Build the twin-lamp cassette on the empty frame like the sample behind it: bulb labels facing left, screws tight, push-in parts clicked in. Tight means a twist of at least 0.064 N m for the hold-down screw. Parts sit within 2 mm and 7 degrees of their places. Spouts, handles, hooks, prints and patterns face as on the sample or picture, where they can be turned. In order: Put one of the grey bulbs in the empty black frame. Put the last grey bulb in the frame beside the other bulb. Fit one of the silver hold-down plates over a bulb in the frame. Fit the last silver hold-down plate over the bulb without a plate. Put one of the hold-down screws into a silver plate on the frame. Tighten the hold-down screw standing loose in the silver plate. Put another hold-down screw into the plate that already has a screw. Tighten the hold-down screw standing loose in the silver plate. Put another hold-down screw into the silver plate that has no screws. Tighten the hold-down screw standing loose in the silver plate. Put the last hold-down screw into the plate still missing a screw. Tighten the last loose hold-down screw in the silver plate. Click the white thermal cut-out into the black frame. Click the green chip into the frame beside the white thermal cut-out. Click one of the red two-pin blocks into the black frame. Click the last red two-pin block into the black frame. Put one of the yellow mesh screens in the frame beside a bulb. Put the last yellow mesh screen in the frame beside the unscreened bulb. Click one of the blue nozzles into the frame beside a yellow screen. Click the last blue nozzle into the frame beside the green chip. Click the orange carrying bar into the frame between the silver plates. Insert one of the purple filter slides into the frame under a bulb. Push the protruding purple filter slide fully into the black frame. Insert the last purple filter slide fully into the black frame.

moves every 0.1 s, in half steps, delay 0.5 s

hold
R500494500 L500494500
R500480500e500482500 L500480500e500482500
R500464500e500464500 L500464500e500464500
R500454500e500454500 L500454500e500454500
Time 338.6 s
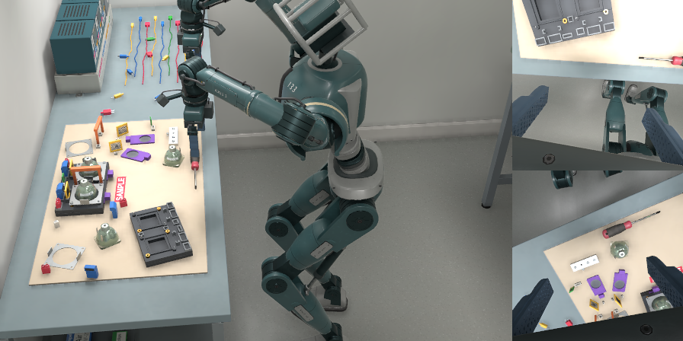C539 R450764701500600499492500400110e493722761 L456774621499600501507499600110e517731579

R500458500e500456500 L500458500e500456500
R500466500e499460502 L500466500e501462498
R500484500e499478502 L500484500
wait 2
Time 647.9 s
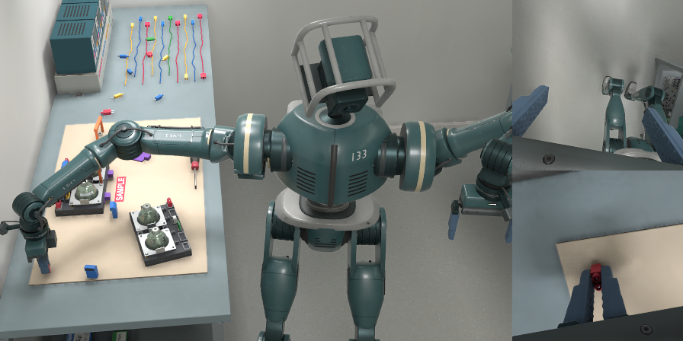C539 R355837566499600500484500599010e410766614 L616763515499600499400499509110e659720576

R501468498
R500440500
R499420502
R500408500
R500412500
R500430500501500498500
R500456500
R500480500
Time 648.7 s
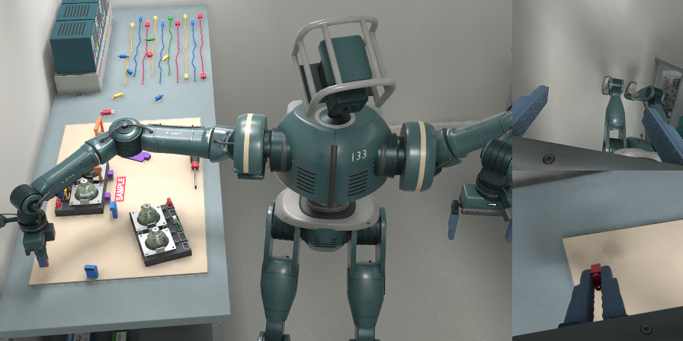C539 R355826566499600500484500599010e411764615 L616763515499600499400499509110e659720576

hold
hold
hold
hold
B499500499
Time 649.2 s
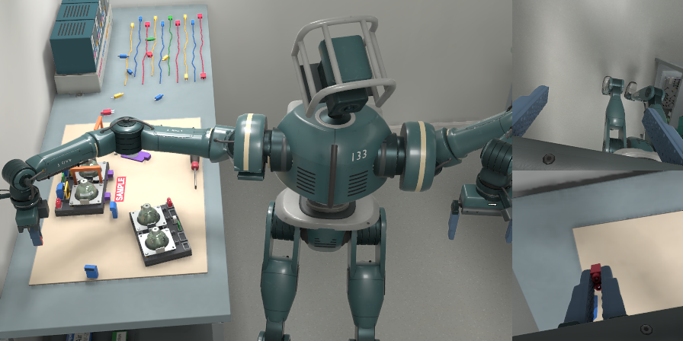C539 R355810566500600500484500599010e411764615 L616763515499600499400499509110e659720576

B492501494
B479502483
B464504471
B451505460
B443506454
B438507450
B438507450
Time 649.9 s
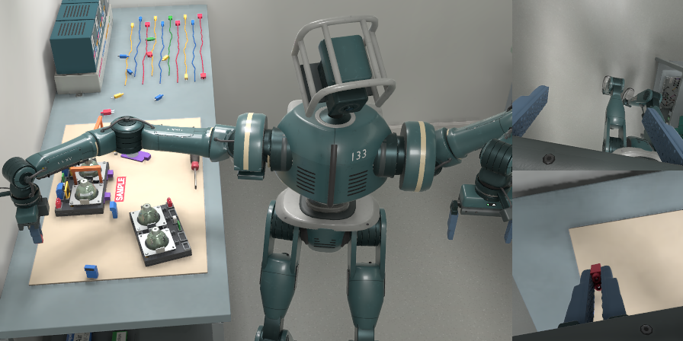C539 R355811572500600501486499599010e411764621 L615763516499600500401499511110e659720577

B443507453
B452505460
R500500496 B464504471
B479502483
hold
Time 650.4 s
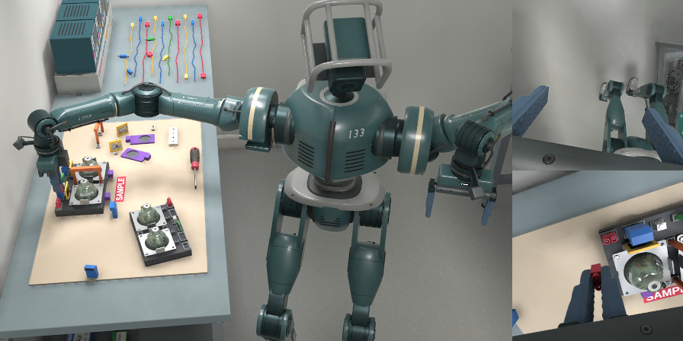C539 R357811632500600500503500600010e421764671 L605763536499600500404499527110e659720587

hold
hold
hold
hold
hold
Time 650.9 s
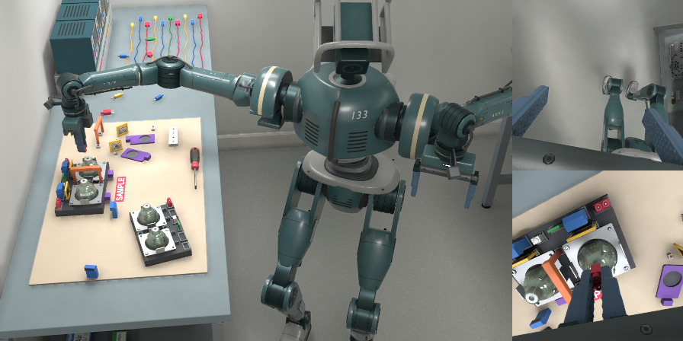C539 R363810666500600500512500599010e431764698 L602763547499600499407499536110e659720593

hold
R501500498
R503502490500496500500
R511508472500488500500
R522514446500478500500
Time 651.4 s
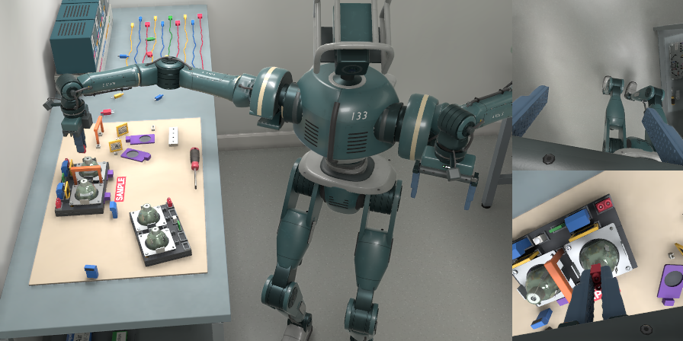C539 R363810665500600501512500599010e430764697 L601763546499600500406499535110e659720593

R537518418500464500500
R553518388500450500500
R575514354500434500500
R601502332498420499500e483532439 Le500500500
R625488322498408499500e481526424
R644464323498400499500e484516407
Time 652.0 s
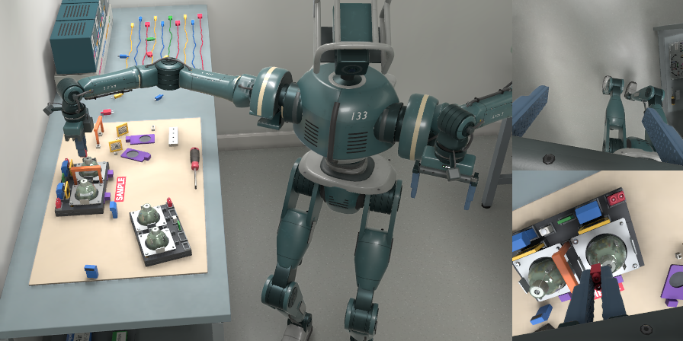C539 R366812657500600501501499600010e429765696 L602763546499600500406499535110e659720593

R657450337500396500500e488504396
R662440362498396499500e494488397
R663434390498400499500e501480405
R657432418501406498500e506472412 Le502500501
R639438443501414498500e511468424
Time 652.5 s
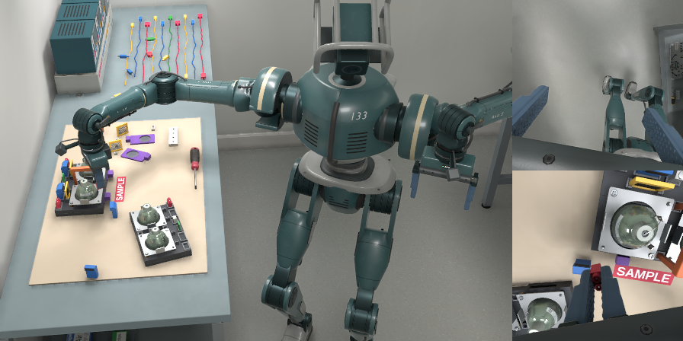C539 R395812613499600500431499572010e425772679 L601763546499600500406499535110e659720593

R615448464501428498500e511468445
R586462480499446497500e510474460
R549478492499470497500
R522492498499488497500
R504500500500498500500
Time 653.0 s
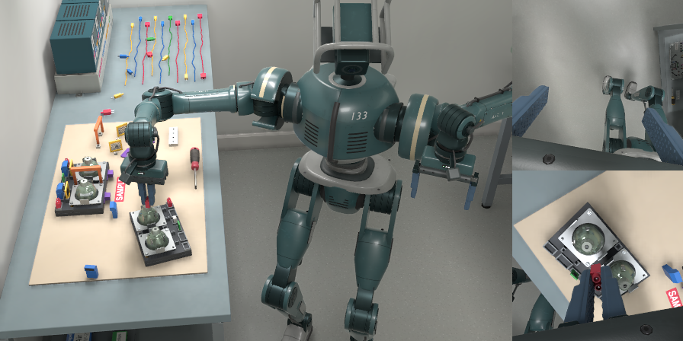C539 R435796586499600500400499493010e426766655 L602763546499600500406499535110e659720593

hold
R498500499500500500500
hold
R498508499
R498518499e498498508
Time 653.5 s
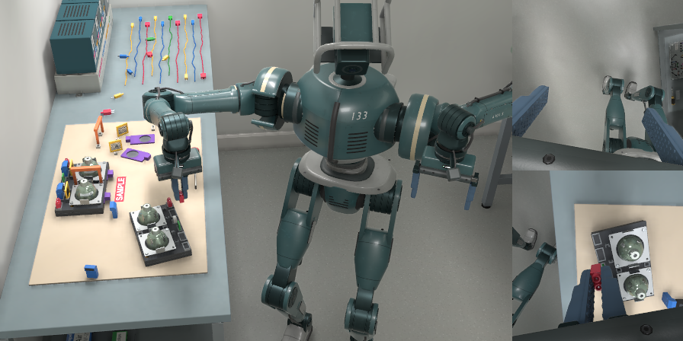C539 R447790583500600499406500467010e427763650 L602763546499600500406499535110e659720593

R500536500e497496514
R500552500
R499576502
R498594499
R498604499
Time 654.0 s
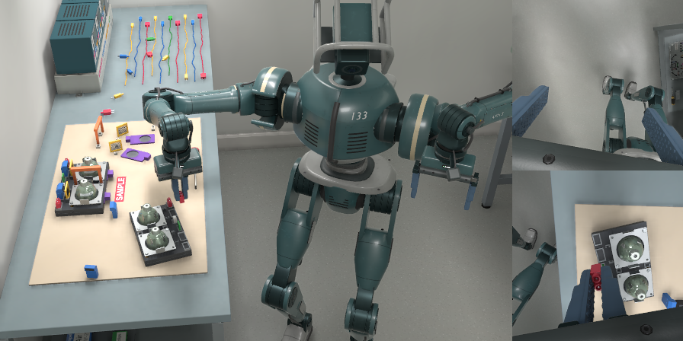C539 R447791583500600499406500467010e427763650 L602763546499600500406499535110e659720593

R500602500
R502588501
R500570500
R500548500
R500530500
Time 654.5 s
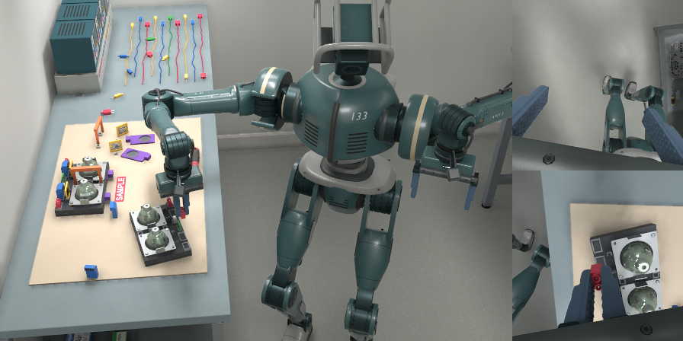C539 R447809583500600500406500467010e426769654 L602763546499600500406499535110e659721593

R500512500
R500504500
hold
hold
R500502500
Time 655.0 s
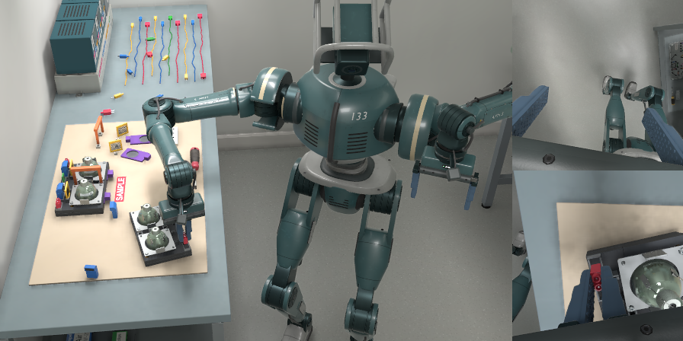C539 R447828583500600499406500467010e426774655 L602763546499600500406499535110e659721593

R502506501
R502510501501500498500
R502512501
R500512500
R500512500
R500512500
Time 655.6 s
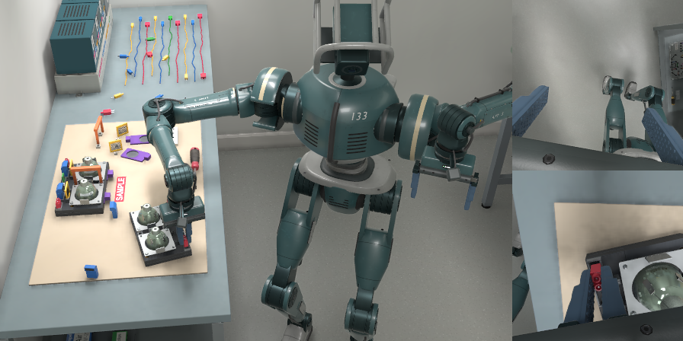C539 R447830583500600499406500467010e426774655 L602763546499600500406499535110e659721593

R500514500
R500518500
hold
hold
R500512500
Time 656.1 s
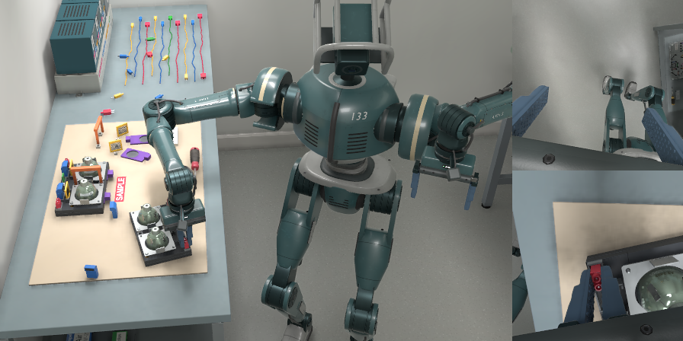C539 R447832583501600499406500467010e426775655 L602763546499600500406499535110e659721593

R500508500
R500502500
R500498500
R500496500
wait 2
R500496500500500500510
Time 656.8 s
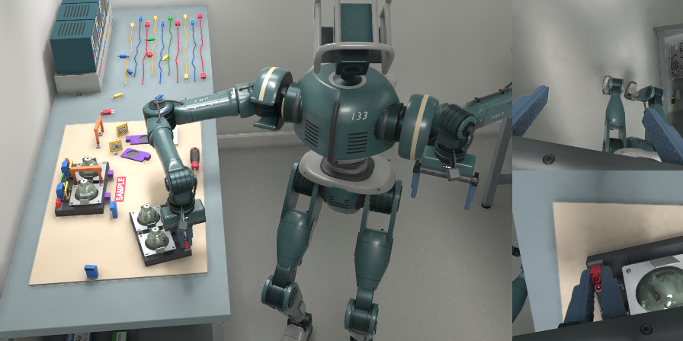C539 R447832583501600500406500467010e426775655 L602763546499600500406499535110e659721593

R500498500500500500507
hold
hold
R500500500
hold
hold
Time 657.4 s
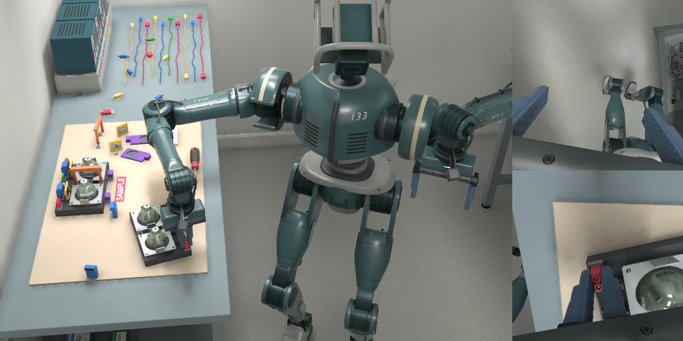C539 R447831583501600500406500467019e426775655 L602763546499600500406499535110e659721593

R500486500
R499470502
R495454509500502500500e496476512
R490450522500506500500e495476522
R479466543500510500500
R471486564500516500500
R457498588500522500500
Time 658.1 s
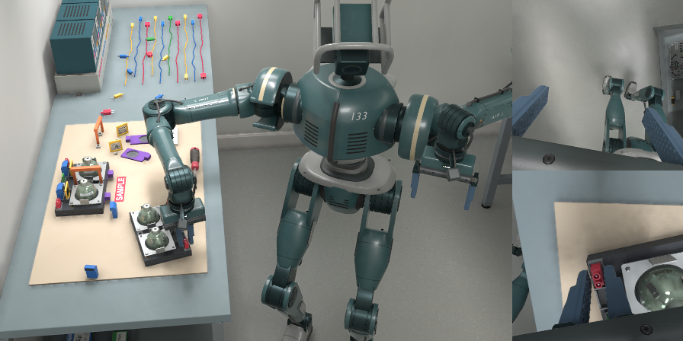C539 R447828583501600500406500467017e426774655 L602763546499600500406499535110e659721593

R450500607500526500500
R444502617501530498500
R444500617501530498500
R444500617502530501500
R444500617502530501500
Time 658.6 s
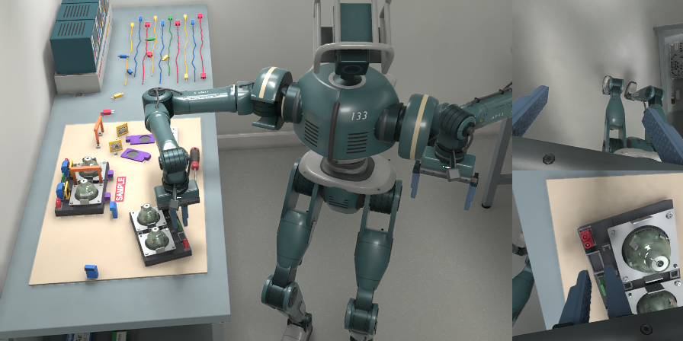C539 R441822596500600499403500478017e425771669 L602763546499600500406499535110e659720593

R446502618500530500500
R445502620501530498500e556488598
R445500620503530499500e560494591
R443500619502530501500e561498578
R444500617502530501500
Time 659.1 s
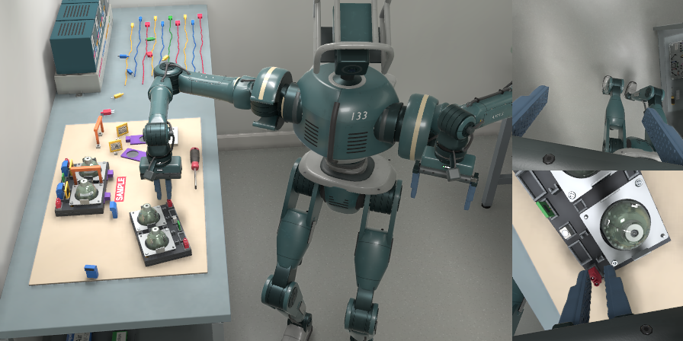C539 R427821627500600500400500504017e432767701 L602763546499600500406499535110e659720593

R443502619500530500500
R444502617500530500500
R445500620502530501500e546496538
R446500618502530501500e537502529
R444502617502530501500
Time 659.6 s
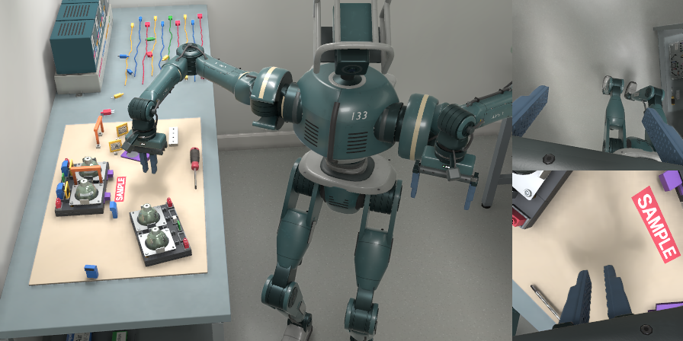C539 R411822661500600500406500534017e447765724 L602763546499600500406499535110e659720593

R444506617502530501500
R444510617502528501500
R444514617500528500500e504508502
R447516612500528500500e489514494
R454516595502526501500
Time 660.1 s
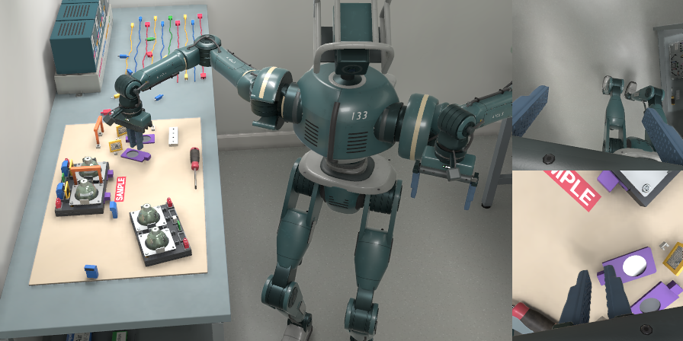C539 R399822689500600500417500555017e458763733 L602763546499600500406499535110e659720593

R462514580502520501500
R473510554502514501500
R483504532502508501500
R492502511
R496500503
